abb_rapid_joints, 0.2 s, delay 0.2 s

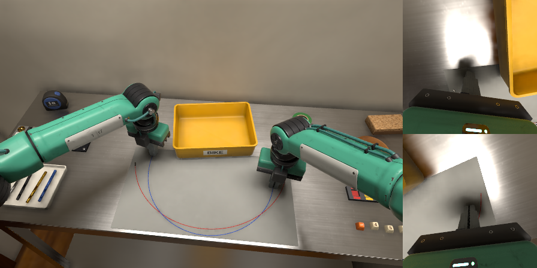R joints -39 129 20 100 118 -62 43, 563 -447 864, 0 0 -100, -34 -94 0, 3. L joints 98 -7 -102 49 -76 85 28, 699 -107 866, 0 0 -100, -44 -90 0, 0. Torso joints 493. Camera 180 -231 1553, 64 -3 -77, -6 -100 -1
T_ROB_R: MoveAbsJ [-39.3,128.8,20.1,99.6,117.9,-62.4,42.8], vmax, fine, tool0;
T_ROB_R: g_MoveTo 2.5;
T_ROB_L: MoveAbsJ [97.6,-6.9,-102.0,48.6,-75.9,85.1,28.0], vmax, fine, tool0;
T_ROB_L: g_MoveTo 0.0;
Set_torso [492.7];

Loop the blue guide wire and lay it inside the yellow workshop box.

T_ROB_R: MoveAbsJ [-42.6,128.6,24.6,96.6,117.3,-64.9,23.8], vmax, fine, tool0;
T_ROB_R: g_MoveTo 0.5;
T_ROB_L: MoveAbsJ [99.0,-6.6,-101.4,52.1,-75.6,85.6,29.8], vmax, fine, tool0;
